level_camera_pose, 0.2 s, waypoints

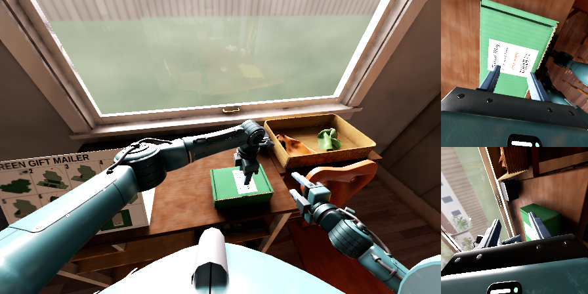R 258 460 313, -15 35 92, 6 94 -34, 60. L 92 488 375, 0 100 3, 17 3 -99, 58. Base. Camera 613, 0 67 74, 100 0 0
R564615328485535592506594466060 L523622344500600503517503401058 B500500500

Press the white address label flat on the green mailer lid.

R564615328485535592506594465060 L512617339499600507517507402060
